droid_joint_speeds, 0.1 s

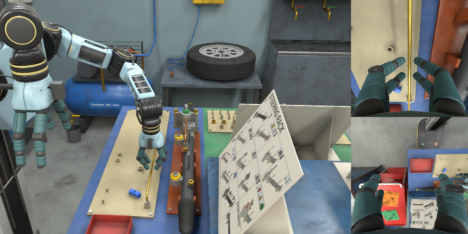R joints 30 120 -5 123 -52 97 116, 308 -362 411, 0 0 -100, 0 100 0, 112, tips 19 -66 131, 19 66 131, -19 66 131, -19 -66 131. L joints 64 24 -88 89 -114 82 67, 454 57 57, 0 1 -100, 100 0 0, 16, tips 19 16 131, 19 -16 131, -19 -16 131, -19 16 131. Torso joints 865. Base. Camera 594 -893 757, -5 88 -47, 100 6 0

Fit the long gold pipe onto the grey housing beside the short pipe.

[0.00, 0.00, 0.00, 0.00, 0.00, 0.00, 0.00, 0.00, 0.000, 0.000, 0.000, 0.000, 0.000, 0.000, 0.000, 0.000, 0.000, 0.000, 0.000, 0.000, 0.00, 0.00, 0.00, 0.00, 0.00, 0.00, 0.00, 0.87, 0.000, -0.025, 0.000, 0.000, 0.019, -0.002, 0.000, 0.020, 0.000, 0.000, -0.021, 0.000, 0.000, 0.000, 0.000, 0.00]
